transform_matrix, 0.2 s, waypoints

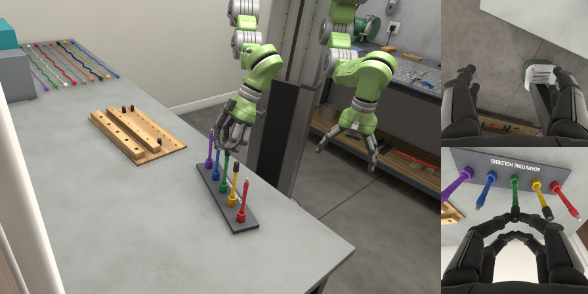R 637 75 185, 37 -19 -91, 45 89 0, 8, tips 19 -11 146, 18 13 145, -18 6 145, -18 -4 146. L 451 377 179, 0 0 -100, 0 -100 0, 126, tips 18 74 147, 18 -74 147, -18 -74 147, -18 74 147. Base. Camera 1311 424 670, -74 -39 -54, -51 86 8
right matrix: -0.809 0.454 0.374 0.637 0.413 0.891 -0.188 0.075 -0.418 0.003 -0.908 0.185; gripper: 0.008; thumb: 0.019 -0.011 0.146; index: 0.018 0.013 0.145; middle: -0.018 0.006 0.145; ring: -0.018 -0.004 0.146
left matrix: 1.000 0.000 -0.002 0.451 0.000 -1.000 0.000 0.377 -0.002 0.000 -1.000 0.179; gripper: 0.126; thumb: 0.018 0.074 0.147; index: 0.018 -0.074 0.147; middle: -0.018 -0.074 0.147; ring: -0.018 0.074 0.147
base: 0.000 0.000 0.000

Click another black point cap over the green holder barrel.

right matrix: -0.810 0.453 0.373 0.637 0.411 0.891 -0.191 0.074 -0.419 -0.001 -0.908 0.190; gripper: 0.000; thumb: 0.019 0.006 0.138; index: 0.018 -0.010 0.134; middle: -0.018 -0.016 0.133; ring: -0.018 0.019 0.132
left matrix: 1.000 0.000 -0.002 0.452 0.000 -1.000 0.000 0.377 -0.002 0.000 -1.000 0.179
